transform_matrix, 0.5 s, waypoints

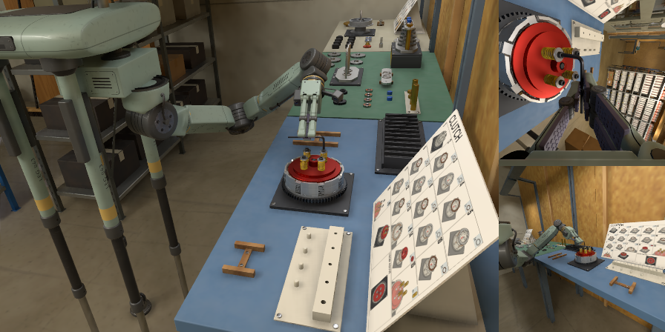R 665 26 160, 4 -86 -51, 4 -51 86, 5. Base. Camera 833 -920 605, -29 82 -49, 95 29 -8
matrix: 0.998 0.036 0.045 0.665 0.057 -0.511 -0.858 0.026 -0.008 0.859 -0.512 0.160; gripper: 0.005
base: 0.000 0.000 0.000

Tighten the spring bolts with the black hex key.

matrix: 0.992 0.071 0.101 0.649 0.123 -0.508 -0.852 0.007 -0.009 0.858 -0.513 0.172; gripper: 0.000
